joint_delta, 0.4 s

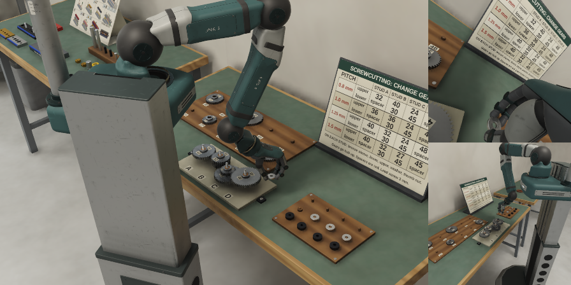R joints 55 80 129 -66 -1, 258 -257 83, 1 -2 -100, 58 -81 2, 16, tips 16 30 124, 24 62 125, 5 61 125. Torso joints 980. Base. Camera -1077 -696 1173, 75 35 -56, 36 -93 -9

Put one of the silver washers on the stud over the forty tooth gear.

R333495564441504485t503530488i498486494m500486493
